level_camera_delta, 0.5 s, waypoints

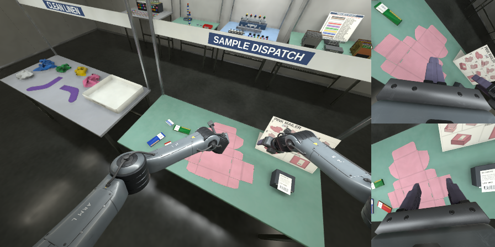R 467 728 401, 8 90 43, 87 15 -47, 62. L 187 669 424, 24 74 62, 94 -33 3, 0. Base. Head 8 52. Camera 1055, 0 79 61, 100 0 0

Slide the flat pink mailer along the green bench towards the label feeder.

R589446432470484492500 L500500500500500500501 B500500500
